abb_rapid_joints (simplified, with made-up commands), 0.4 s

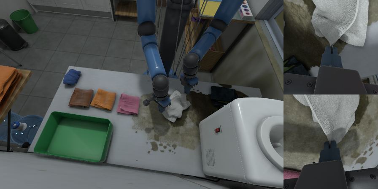R joints -19 13 77 7 -76 -118, 536 -29 820, 19 19 -96, 67 69 27, 3. L joints -29 -10 103 -18 -87 -18, 388 121 822, 24 21 -95, -69 -64 -33, 2. Torso joints 753. Base. Camera 824 -121 1540, -45 -5 -89, -15 99 2
T_ROB_R: MoveAbsJ [-19.2,13.2,76.6,7.0,-75.5,-117.7], v10, fine, tool0;
T_ROB_R: g_MoveTo 2.9;
T_ROB_L: MoveAbsJ [-29.4,-10.3,103.3,-17.9,-86.7,-17.9], v10, fine, tool0;
T_ROB_L: g_MoveTo 2.3;
Set_torso [752.9];
Set_base [0.0,0.0,0.0];

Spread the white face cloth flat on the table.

T_ROB_R: MoveAbsJ [-18.7,11.4,80.6,7.8,-75.4,-115.8], v40, fine, tool0;
T_ROB_R: g_MoveTo 0.4;
T_ROB_L: MoveAbsJ [-28.6,-9.6,104.5,-16.9,-89.3,-18.0], v30, fine, tool0;
T_ROB_L: g_MoveTo 0.2;
Set_base [0.0,0.1,0.0];
